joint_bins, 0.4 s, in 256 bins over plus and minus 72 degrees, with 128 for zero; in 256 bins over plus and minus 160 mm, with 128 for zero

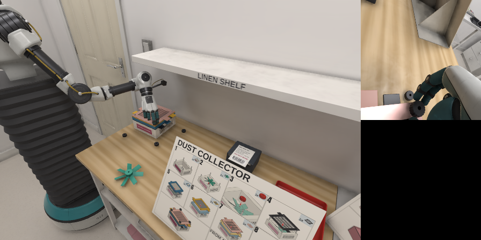R joints 20 24 71 -15 -101 100, 407 -519 114, -1 0 -100, -37 -93 1, 25, tips 15 27 124, 23 67 125, 6 67 125, -10 40 67, -21 39 60. Torso joints 452. Base. Camera -13 -1216 647, 55 63 -55, 75 -66 -1

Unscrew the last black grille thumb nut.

128 128 128 128 128 128 1 131 152 117 126 116 124 128 116 122 128 128 125 129 128 124 128 128 128 128
